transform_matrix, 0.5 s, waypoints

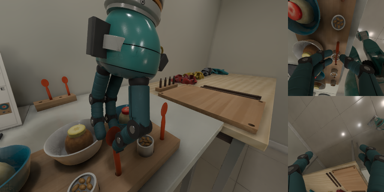R 271 -503 347, 20 -17 -97, -47 85 -25, 112, tips 0 -65 145, 12 64 147, -12 63 147. L 294 112 114, -18 17 -97, -46 -88 -6, 16, tips 0 17 145, 12 -16 146, -12 -16 147. Base. Head 19 22. Camera 196 31 222, 88 31 -37, 33 -94 0
right matrix: -0.860 -0.470 0.199 0.271 -0.503 0.848 -0.170 -0.503 -0.089 -0.246 -0.965 0.347; gripper: 0.112; thumb: 0.000 -0.065 0.145; index: 0.012 0.064 0.147; middle: -0.012 0.063 0.147
left matrix: 0.868 -0.463 -0.181 0.294 -0.437 -0.884 0.166 0.112 -0.237 -0.065 -0.969 0.114; gripper: 0.016; thumb: 0.000 0.017 0.145; index: 0.012 -0.016 0.146; middle: -0.012 -0.016 0.147
base: 0.000 0.000 0.000
head: 0.336 0.384

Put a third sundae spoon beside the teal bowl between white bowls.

right matrix: -0.860 -0.470 0.199 0.271 -0.503 0.847 -0.170 -0.503 -0.089 -0.246 -0.965 0.346; gripper: 0.113; middle: -0.012 0.064 0.147
left matrix: 0.868 -0.463 -0.181 0.296 -0.437 -0.884 0.166 0.117 -0.237 -0.065 -0.969 0.148; gripper: 0.021; thumb: 0.000 0.020 0.146; index: 0.012 -0.019 0.146; middle: -0.012 -0.019 0.147
head: 0.335 0.384
